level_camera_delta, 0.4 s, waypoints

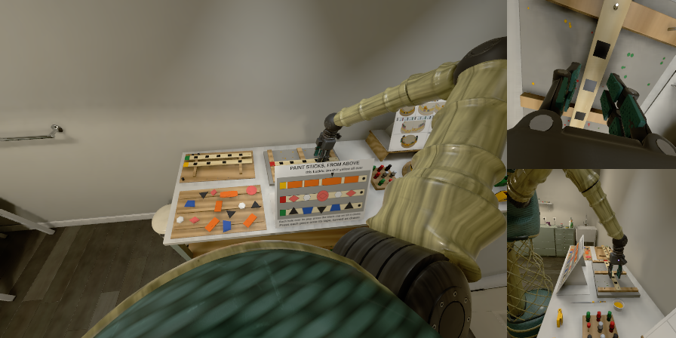R 374 746 718, 0 100 0, 9 0 -100, 44. Base. Head -27 50. Camera 819, 0 76 64, 100 0 0

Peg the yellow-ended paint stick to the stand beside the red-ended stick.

R357454503500501500500 B500500500
